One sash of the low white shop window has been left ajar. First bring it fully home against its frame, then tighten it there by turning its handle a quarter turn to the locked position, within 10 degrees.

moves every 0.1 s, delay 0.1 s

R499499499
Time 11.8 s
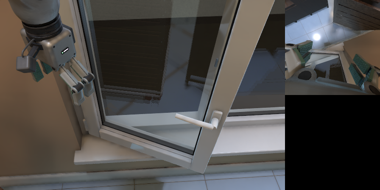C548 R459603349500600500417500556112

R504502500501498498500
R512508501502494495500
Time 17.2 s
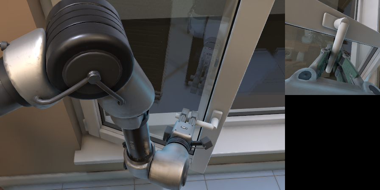C548 R539665374533534588487594468016

R498499500
hold
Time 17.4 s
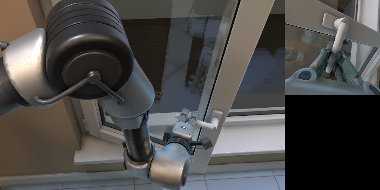C548 R539665374533534588487594468016

hold
R502499509500498501500
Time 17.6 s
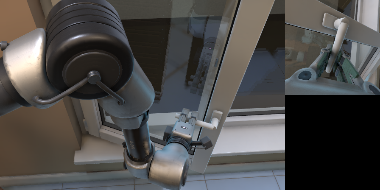C548 R539665374533534588487594468016

R507498520500495501500
R512498534501491501500
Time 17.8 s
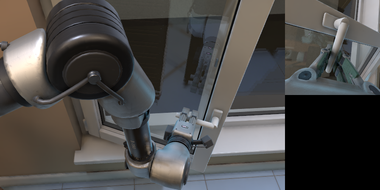C548 R540665376531534588488594468016

R513498541501490501500
R513498545500489501500
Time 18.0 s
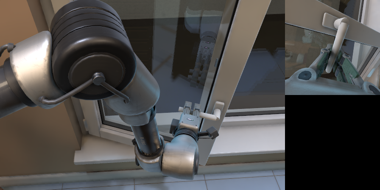C548 R543665383524534591490594467016

R511498546500489501500
R509498547501489500500
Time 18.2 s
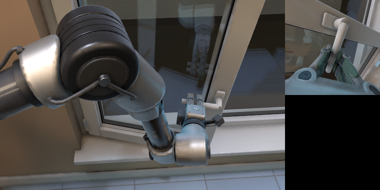C548 R546665393516535592493594466016

R507498546501489500500
R504499542501490501500
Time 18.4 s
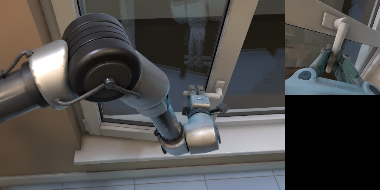C548 R548665403508535594496594466016

R502499537501492501500
R501499529500494501500
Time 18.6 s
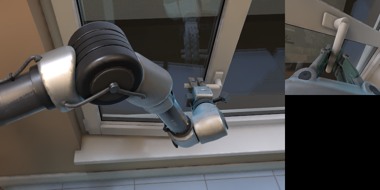C548 R550665412500535594499594465016

R500499522500496500500
R499499516500498500500
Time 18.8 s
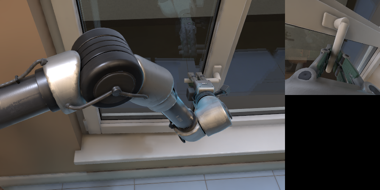C548 R550665418495535594501594465016

R499499512501499501500
R499499509501499501500
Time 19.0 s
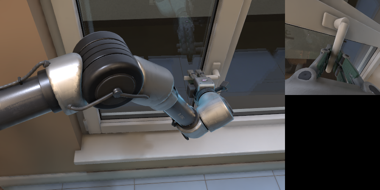C548 R550665421493535593502594465016

R499499507
R499499507500500501500
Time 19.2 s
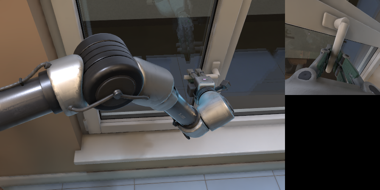C548 R550665421492534594502594466016

hold
hold
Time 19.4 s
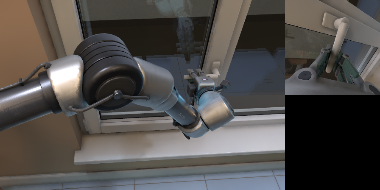C548 R550665421492534594502594466016

R499502506500501495500
R499506505501501489500
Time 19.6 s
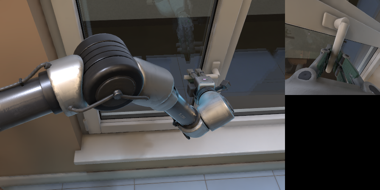C548 R550665421492534594502594466016

R500511505501501482500
R501514505501501479500
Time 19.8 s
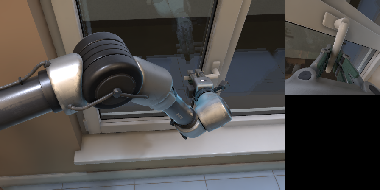C548 R550667421496533594509594467016

R502514505501500478500
R503514505501500477500
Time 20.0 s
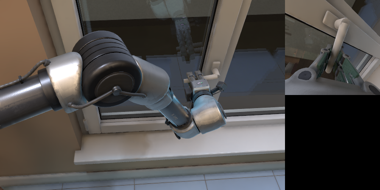C548 R551670421502532595525591468016

R504514505500500477500
R505513505500500477500
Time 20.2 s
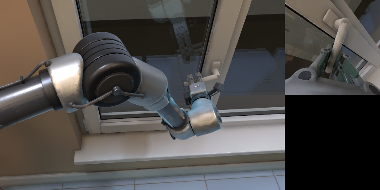C548 R552672421506531595535588469016

R506512505500500478500
R507512505501500477500
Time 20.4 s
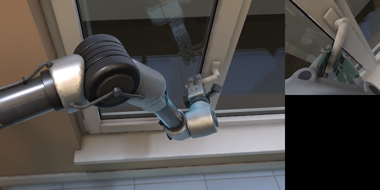C548 R553675421510529595548582469016

R508511505501500477500
R509510505501500477500
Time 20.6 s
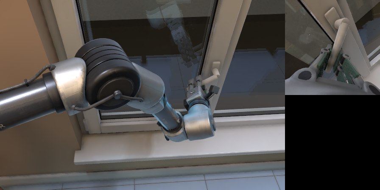C548 R555677421514526595559575470016

R510509505501500477500
R510508505501500477500
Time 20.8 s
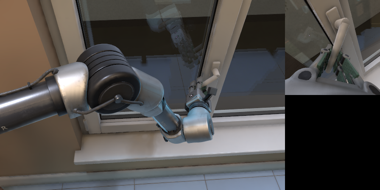C548 R557680422519522596571564471016

R511507504500500477500
R512507504500500477500
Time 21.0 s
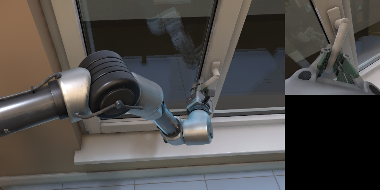C548 R559681422521519596580553472016

R512506504501500476500
R513505503501501476500
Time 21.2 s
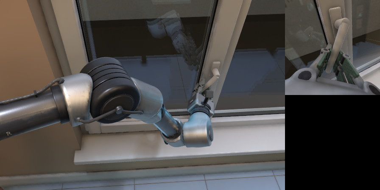C548 R561682422523516596585545472016

R513503503501501476500
R513502503501501476500
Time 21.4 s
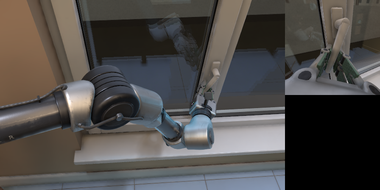C548 R565684422526510596592529473016

R513501503501501476500
R513500502501501477500
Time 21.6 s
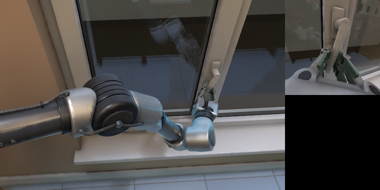C548 R567684422526507596594519473016

R511499502501501479500
R509498502501501482500
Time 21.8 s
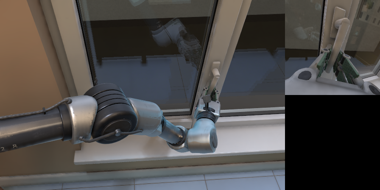C548 R570684423527502596596504473016

R505498502501500488500
hold
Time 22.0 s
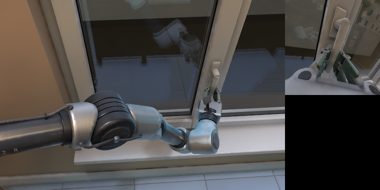C548 R571684423527500596596499473016

hold
R500498501500501495500
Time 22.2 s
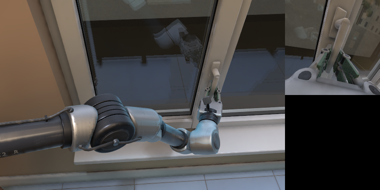C548 R571684423527499596596498473016

hold
hold
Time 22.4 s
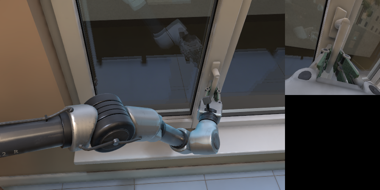C548 R571684423527499596596498473016

R500498501500501495531
hold
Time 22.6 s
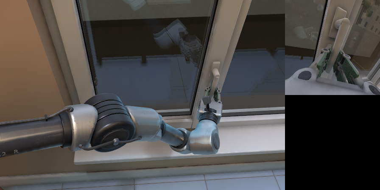C548 R571684423527499596596498473016

hold
hold
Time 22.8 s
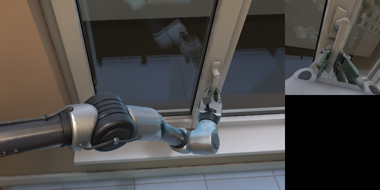C548 R571684423528499596596497472030

hold
hold
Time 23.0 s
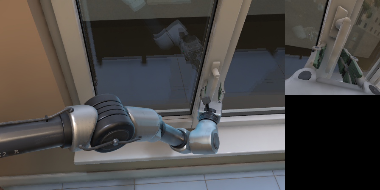C548 R571684423528499596596495472047

R498498498
R495498487500499502500
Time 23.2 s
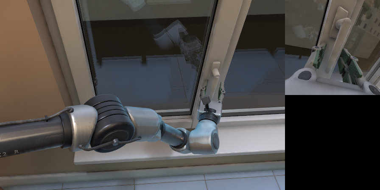C548 R571684423528498596596495472047

R492497473500499504500
R491496460
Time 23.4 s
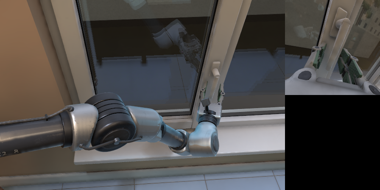C548 R570685419527499596596497473047

R490497453
R493498454
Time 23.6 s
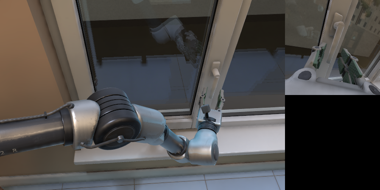C548 R568684411528499596596498472047

R495497462
R497498478
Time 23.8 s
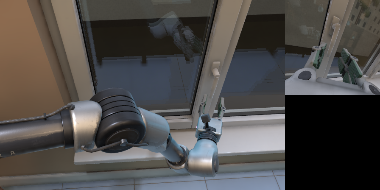C548 R567685400528500596596498472047

R498497491
hold
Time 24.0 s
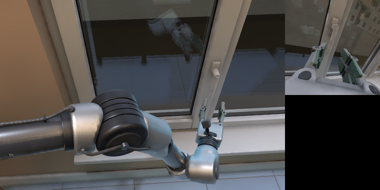C548 R567685398527500596596498473047

hold
R499498500
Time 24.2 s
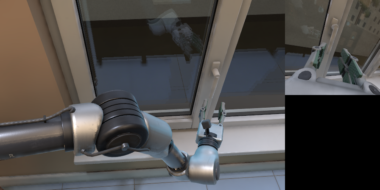C548 R567684398527499596596498473047

hold
R499498500
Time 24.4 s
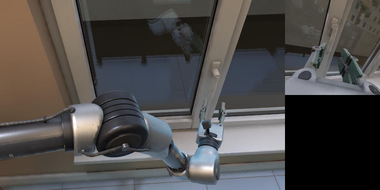C548 R567684398527499596596498473047

hold
hold
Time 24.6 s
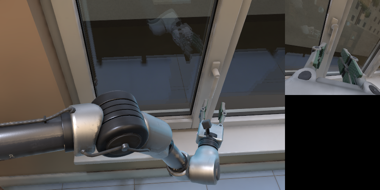C548 R567684398527500596596498473047

hold
hold
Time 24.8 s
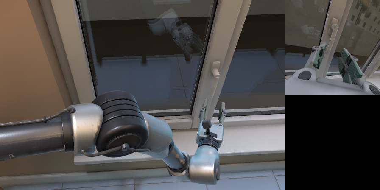C548 R567684398527500596596498473047

hold
hold
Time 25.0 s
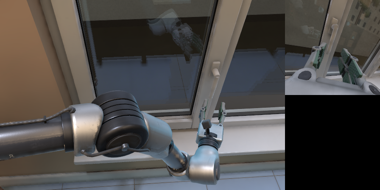C548 R567684398527500596596498473047

hold
hold
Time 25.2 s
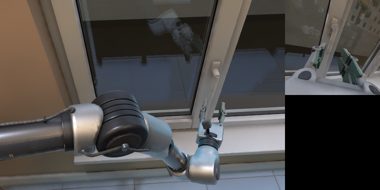C548 R567684398527500596596498473047

hold
hold
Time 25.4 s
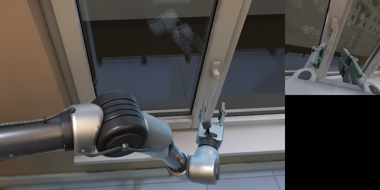C548 R567684398527500596596498473047

hold
hold
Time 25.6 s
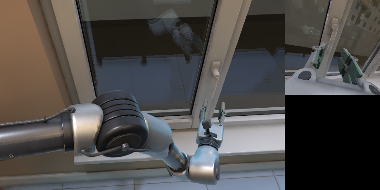C548 R567684398527500596596498473047

done
